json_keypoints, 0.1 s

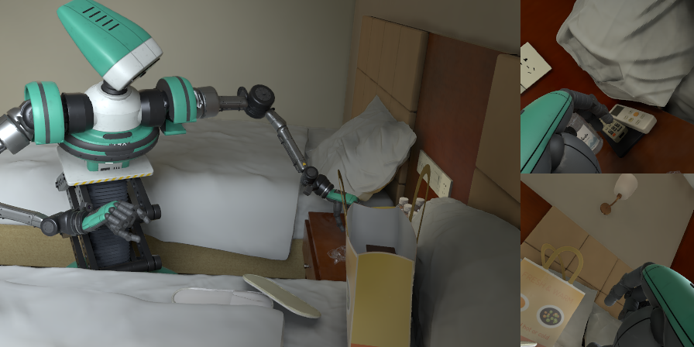R 541 -56 228, 55 71 -44, 32 31 90, 30, tips 15 16 125, 15 78 125, 6 44 74, -10 40 66, -21 39 59. L 526 671 88, 35 20 -91, -71 -58 -40, 63, tips 15 -8 124, 24 -86 125, 6 -86 125, -10 -41 66, -22 -39 59. Camera 1709 -419 819, -81 49 -34, 50 86 5
{"right": {"points": [474.5, -140.4, 281.1, 533.2, -63.5, 205.9, 548.9, -47.9, 250.5], "thumb": [14.8, 15.8, 124.5], "index": [15.1, 77.8, 125.1], "middle": [6.4, 43.6, 74.3], "ring": [-9.9, 40.2, 65.9], "little": [-21.1, 39.3, 59.2]}, "left": {"points": [483.7, 647.0, 197.8, 496.6, 647.0, 71.4, 555.9, 695.0, 105.0], "thumb": [14.8, -7.7, 124.2], "index": [23.7, -86.3, 125.5], "middle": [6.2, -85.8, 125.4], "ring": [-10.1, -40.6, 65.9], "little": [-21.6, -39.0, 59.4]}}

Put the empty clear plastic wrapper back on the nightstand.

{"right": {"points": [474.2, -140.7, 281.3, 532.9, -63.7, 206.0, 548.6, -48.1, 250.8], "thumb": [14.8, 15.9, 124.5], "index": [14.7, 78.7, 125.2], "middle": [6.6, 43.7, 74.7], "ring": [-10.0, 40.6, 65.0], "little": [-21.7, 39.0, 59.4]}, "left": {"points": [481.7, 621.9, 215.4, 481.5, 615.4, 84.2, 563.9, 669.9, 124.9], "thumb": [14.8, 6.3, 124.2], "index": [23.7, -99.3, 125.5], "middle": [6.2, -99.8, 125.4], "ring": [-10.1, -40.6, 66.1], "little": [-20.9, -39.2, 59.1]}}
